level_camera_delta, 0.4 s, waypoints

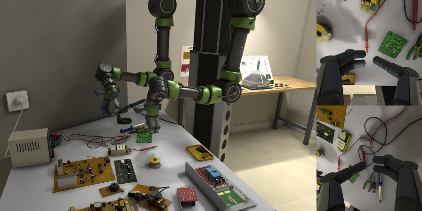R -223 428 1105, 1 94 -34, -69 25 68, 14, tips 0 -16 130, 12 15 130, -12 15 130. L -22 457 1006, -1 100 4, -34 -4 94, 14, tips 0 16 129, 12 -15 131, -12 -14 130. Base. Camera 543, 1 31 95, 100 -2 0

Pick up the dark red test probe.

R553549472539496502501t500500500i500500500m500500500 L477520482496486499499t500500500i500501499m500500500 B500500500
